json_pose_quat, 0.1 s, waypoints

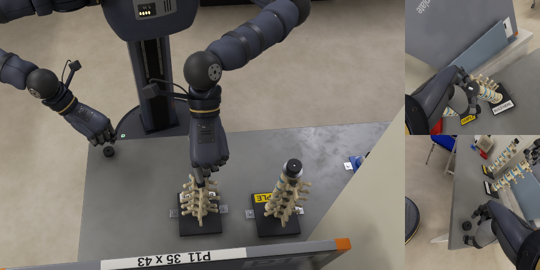R 373 -243 64, 0 0 -100, 65 76 0, 31, tips 15 15 124, 15 78 125, 6 43 74, -10 41 66, -22 39 60. L 646 -47 225, 0 0 -100, -97 24 0, 22, tips 16 -21 106, 17 -72 107, 6 -45 63, -10 -42 56, -22 -41 51. Base. Camera 1014 -174 926, -53 19 -82, 33 94 1
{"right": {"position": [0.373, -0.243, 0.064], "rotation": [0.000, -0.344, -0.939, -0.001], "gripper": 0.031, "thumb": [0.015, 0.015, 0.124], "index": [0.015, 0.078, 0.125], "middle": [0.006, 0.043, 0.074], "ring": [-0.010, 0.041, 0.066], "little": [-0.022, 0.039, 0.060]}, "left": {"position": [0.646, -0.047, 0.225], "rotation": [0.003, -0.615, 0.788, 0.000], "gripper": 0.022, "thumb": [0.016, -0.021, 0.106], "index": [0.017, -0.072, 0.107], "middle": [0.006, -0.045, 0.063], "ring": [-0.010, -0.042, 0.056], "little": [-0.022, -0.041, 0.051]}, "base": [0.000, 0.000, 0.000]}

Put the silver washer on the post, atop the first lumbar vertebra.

{"right": {"thumb": [0.016, 0.015, 0.124], "ring": [-0.009, 0.041, 0.064], "little": [-0.021, 0.039, 0.060]}, "left": {"position": [0.646, -0.047, 0.221], "rotation": [0.002, -0.615, 0.788, 0.000], "gripper": 0.007, "thumb": [0.016, -0.025, 0.105], "index": [0.017, -0.067, 0.106], "ring": [-0.010, -0.041, 0.057], "little": [-0.021, -0.041, 0.051]}}
